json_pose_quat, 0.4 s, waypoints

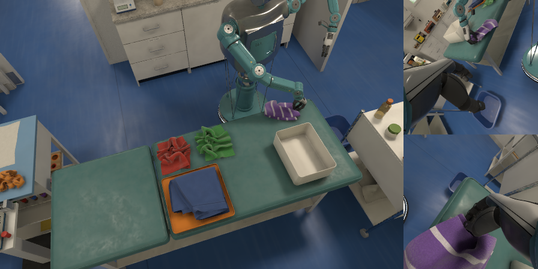R 494 61 713, -11 -30 -95, 34 88 -32, 1, tips 18 41 122, 22 57 124, 4 58 124. L 275 448 873, -4 4 -100, -73 68 5, 70, tips 15 -5 124, 21 -89 125, 4 -89 125. Base. Camera 1273 -982 2253, -50 21 -84, 48 88 -7
{"right": {"position": [0.494, 0.061, 0.713], "rotation": [0.028, -0.181, -0.970, 0.158], "gripper": 0.001, "thumb": [0.018, 0.041, 0.122], "index": [0.022, 0.057, 0.124], "middle": [0.004, 0.058, 0.124]}, "left": {"position": [0.275, 0.448, 0.873], "rotation": [0.009, 0.399, -0.917, -0.024], "gripper": 0.070, "thumb": [0.015, -0.005, 0.124], "index": [0.021, -0.089, 0.125], "middle": [0.004, -0.089, 0.125]}, "base": [0.000, 0.000, 0.000]}

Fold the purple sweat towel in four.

{"right": {"position": [0.493, 0.057, 0.711], "rotation": [0.028, -0.181, -0.970, 0.161], "gripper": 0.000, "thumb": [0.019, 0.066, 0.110], "index": [0.020, 0.039, 0.117], "middle": [0.004, 0.048, 0.120]}, "left": {"thumb": [0.015, -0.004, 0.124], "middle": [0.004, -0.090, 0.125]}}
